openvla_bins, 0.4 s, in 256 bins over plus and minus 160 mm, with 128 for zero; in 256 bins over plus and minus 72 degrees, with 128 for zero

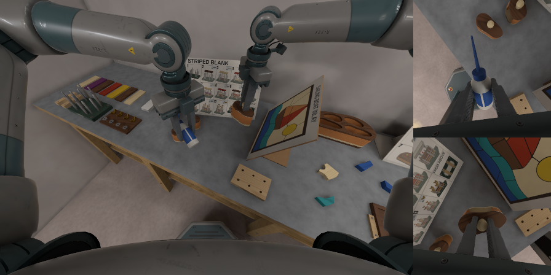R 155 -130 561, 0 62 79, 26 76 -60, 20. L -70 -13 468, 0 62 79, 79 -49 38, 37. Base. Head 0 52. Camera 579, 0 -62 -79

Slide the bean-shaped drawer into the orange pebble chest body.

157 105 98 128 126 126 0 128 128 128 128 128 128 53 128 128 128 128 128
